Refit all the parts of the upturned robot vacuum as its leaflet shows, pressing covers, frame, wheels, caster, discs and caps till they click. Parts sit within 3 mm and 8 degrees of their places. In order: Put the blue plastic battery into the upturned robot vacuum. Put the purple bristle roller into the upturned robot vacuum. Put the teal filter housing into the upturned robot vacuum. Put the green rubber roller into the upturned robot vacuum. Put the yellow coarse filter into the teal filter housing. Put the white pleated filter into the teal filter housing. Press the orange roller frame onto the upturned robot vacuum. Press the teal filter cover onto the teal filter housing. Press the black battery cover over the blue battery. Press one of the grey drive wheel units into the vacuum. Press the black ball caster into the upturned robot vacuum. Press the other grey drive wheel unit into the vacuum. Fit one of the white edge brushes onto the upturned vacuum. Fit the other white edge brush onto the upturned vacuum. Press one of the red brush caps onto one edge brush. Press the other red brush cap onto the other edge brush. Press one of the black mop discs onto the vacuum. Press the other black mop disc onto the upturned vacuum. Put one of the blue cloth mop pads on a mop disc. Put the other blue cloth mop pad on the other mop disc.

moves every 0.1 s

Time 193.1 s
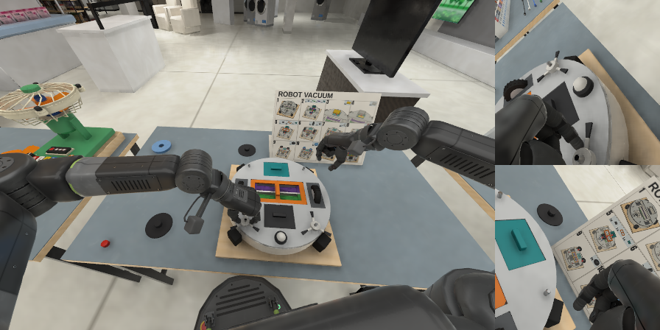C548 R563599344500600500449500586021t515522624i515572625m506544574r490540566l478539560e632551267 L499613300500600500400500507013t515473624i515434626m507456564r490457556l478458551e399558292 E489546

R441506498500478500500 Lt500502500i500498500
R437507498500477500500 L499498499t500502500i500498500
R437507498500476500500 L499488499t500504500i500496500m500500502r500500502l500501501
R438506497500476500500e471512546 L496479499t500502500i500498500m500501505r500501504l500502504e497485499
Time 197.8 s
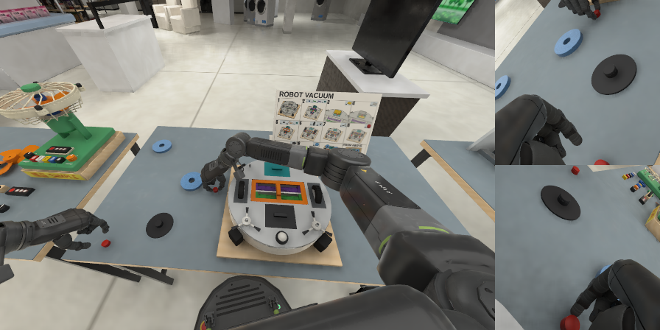C548 R470634342500600500402500480009t515529624i516563626m506544574r490540566l478539560e564580320 L391623293500600500445500417020t515477624i515428626m506457574r490460566l479461559e365551202 E489546

Rt500504500i501495500
Rt499500500i500498500
Rt500510497i501489496m500500499r500500499l501500499
Rt502520493i503479491m500500497r500500497l501500497
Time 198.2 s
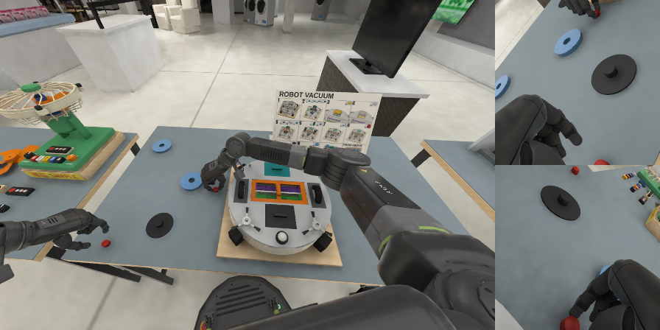C548 R470634342500600500402500480007t515530624i516560625m506544574r490540565l479539559e564580320 L391623293500600500445500417020t515477624i515428626m506457574r490460566l479461559e365551202 E489546

R501497500t504528489i505474488
R501488500m500500497r500500497l501500497
R503477499t503528489i505474488m500500497r500500497l501500497
R509465495m500500497
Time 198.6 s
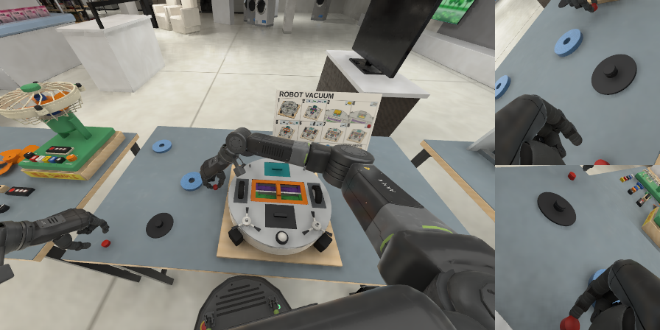C548 R470628342500600500402500480006t515531624i516559625m506544570r490540561l480539555e565578321 L391623293500600500445500417020t515477624i515428626m506457574r490460566l479461559e365551201 E489546

R517457491t503527489m500500497r500500497l500500498
R526452486e529476501
R532452482m500500497r500501497l500501498e535475498
R539458478e540479493
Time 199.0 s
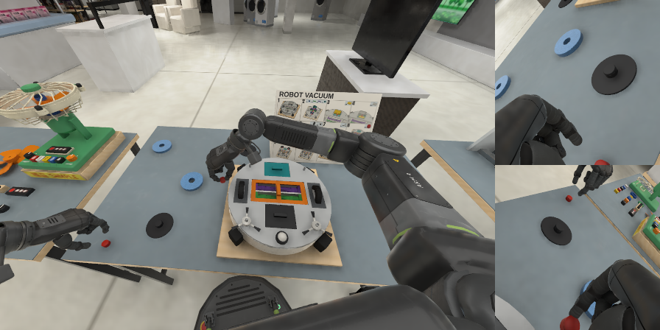C548 R481608335500600501402500480006t515531624i516559625m507544566r491540558l479540553e577569321 L391623293500600500445500417020t515477624i515428626m506457574r490460566l479461559e365551202 E489546

R545467475m500500497e545485487
R551481472m500500497r499501499l500501499e550490480
R555493470
R557500469
